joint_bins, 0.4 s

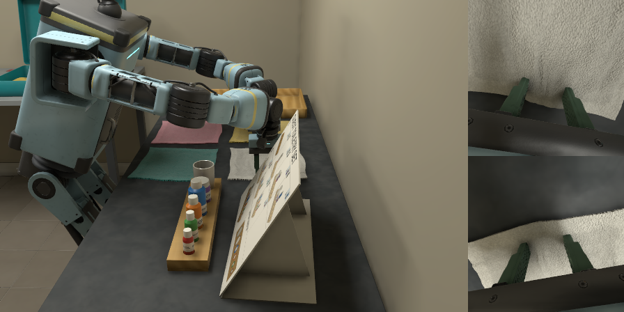R joints 103 24 -98 76 -97 75 -36, 567 -143 16, 0 0 -100, -100 1 0, 50. L joints 96 11 -87 68 74 -82 -34, 566 48 16, 1 -1 -100, -100 1 -1, 50. Torso joints 432. Base. Camera 501 -1404 624, -3 92 -40, 100 2 -2

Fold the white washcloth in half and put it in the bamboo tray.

128 128 128 128 127 127 128 104 128 127 128 127 129 127 127 103 128 128 128 128
